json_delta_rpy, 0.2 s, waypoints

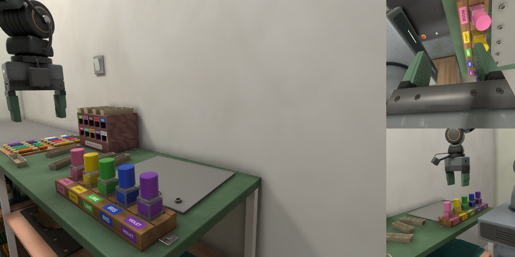R 306 136 201, 0 0 -100, 100 -7 0, 70. Base. Camera 143 -418 250, 77 61 -18, 62 -78 -1

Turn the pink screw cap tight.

{"done": true}
